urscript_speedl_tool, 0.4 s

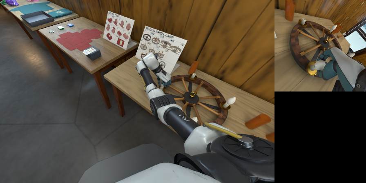R 185 596 540, 0 100 0, 96 0 -28, 24, tips 7 27 123, 24 65 125, 6 66 126, -10 40 60, -21 40 54. Base. Camera 1503, 0 78 62, 100 0 0

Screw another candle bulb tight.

speedl(in_tool([-0.004, -0.002, 0.002, 0.00, 0.00, -0.01]), a=5)
rq_move(232)
set_thumb([0.012, 0.003, 0.000])
set_index([0.000, 0.000, 0.000])
set_middle([0.000, 0.000, 0.000])
set_ring([0.000, 0.001, -0.003])
set_little([-0.001, 0.002, -0.004])
set_base([0.000, 0.000, 0.000])
